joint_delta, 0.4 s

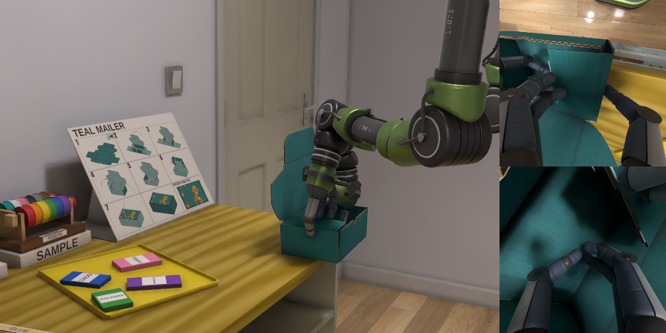R joints -16 5 76 0 -90 -42, 483 -41 23, 23 51 -83, 49 68 55, 3, tips 0 -10 145, 12 10 146, -12 9 146. L joints -29 -2 96 -24 -102 -52, 432 52 80, 19 -25 -95, -12 95 -28, 60, tips 0 37 144, 12 -47 147, -12 -32 145. Torso joints 801. Base. Camera -249 1217 478, 59 -78 -20, -80 -60 1

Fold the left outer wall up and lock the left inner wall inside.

R500506474501513499532t500468506i500500500m500500500 L466535438456461529449t500475497i500530496m500517498 T499 B500500500
